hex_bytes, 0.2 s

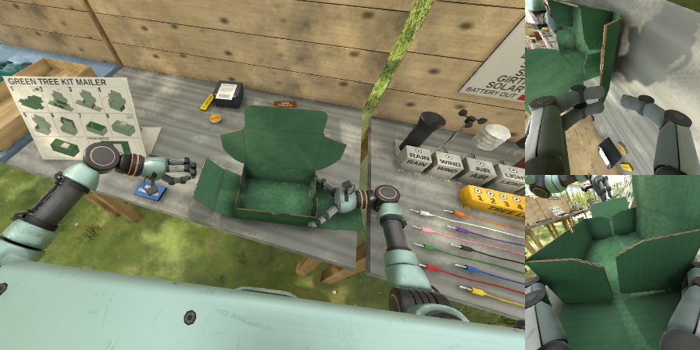R 154 625 317, -98 19 9, 12 14 98, 126, tips 0 -93 133, 12 98 132, -12 98 132. L -222 551 364, 74 64 21, -65 76 -2, 20, tips 0 19 130, 12 -18 131, -12 -18 131. Base. Head 7 56. Camera 660, 0 83 56, 100 0 0

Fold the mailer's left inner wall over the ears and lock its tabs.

8008008008008008000008008008008007F28068008008007E68637FA80A7B08CED7F800800800800800800800800800800800800800800
